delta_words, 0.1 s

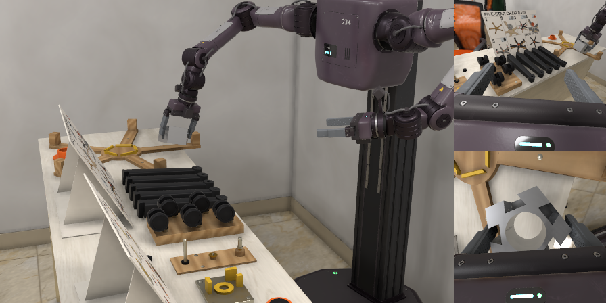R -188 641 2181, -32 95 2, 80 26 53, 105. L 262 455 1598, -93 15 34, 34 2 94, 110. Base. Camera 735, 0 31 95, 100 0 0

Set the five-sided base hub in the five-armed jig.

R left 1 up 2 tipaway 0 close 12 L right 0
